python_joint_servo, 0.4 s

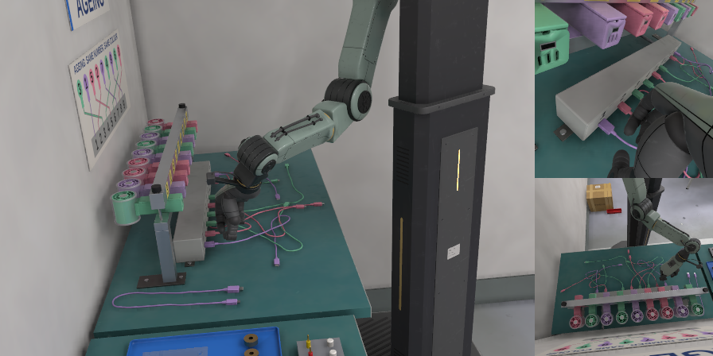R joints -105 20 69 -33 -95 122, 59 541 50, -5 24 -97, 97 -23 -11, 13, tips 22 33 128, 23 79 130, 8 52 89, -13 49 79. Torso joints 779. Base. Camera -1086 1090 713, 80 -47 -38, -53 -84 -7
arm.servo_j([-1.834, 0.346, 1.213, -0.569, -1.653, 2.130])
arm.gripper.move(0.013)
arm.move_thumb(0.022, 0.033, 0.128)
arm.move_index(0.023, 0.079, 0.130)
arm.move_middle(0.008, 0.052, 0.089)
arm.move_ring(-0.013, 0.049, 0.079)
torso.move(0.779)
base.move(0.000, 0.000, 0.000)

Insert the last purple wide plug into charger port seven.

arm.servo_j([-1.843, 0.257, 1.355, -0.564, -1.452, 1.654])
arm.gripper.move(0.014)
arm.move_thumb(0.022, 0.032, 0.129)
arm.move_middle(0.008, 0.053, 0.089)
arm.move_ring(-0.014, 0.049, 0.080)
